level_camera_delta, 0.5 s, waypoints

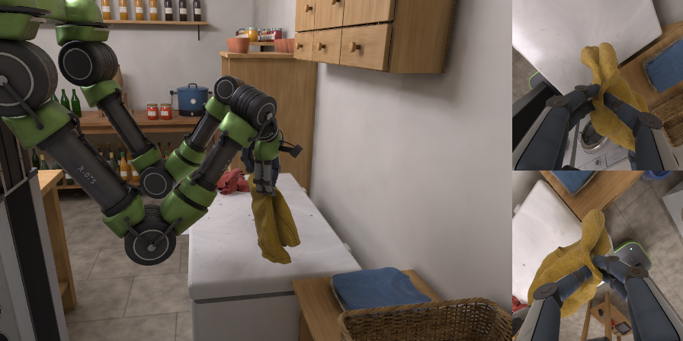R 35 338 844, 4 100 8, -44 8 -90, 0, tips 0 -12 144, 12 2 147, -12 5 147. L 10 335 975, 8 100 -5, 85 -9 -52, 1, tips 0 14 146, 12 -4 148, -12 -5 147. Base. Camera 1484, 0 32 95, 100 -1 0

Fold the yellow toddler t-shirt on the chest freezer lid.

R500500502500500500500t500527485i500477487m500477488 L500500502500500500499t500470482i500525485m500522487 B489643499
